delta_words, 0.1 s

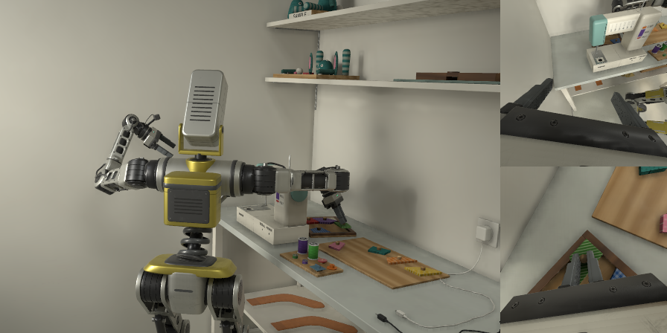R 406 589 2114, 44 87 -20, -42 1 -91, 14. L -335 329 2245, 80 57 17, 5 23 -97, 110. Base. Camera 646, 0 17 99, 100 -3 0

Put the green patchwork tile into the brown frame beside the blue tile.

R left 1 down 1 away 2 tipaway 0 close 13 L right 0 B500500500
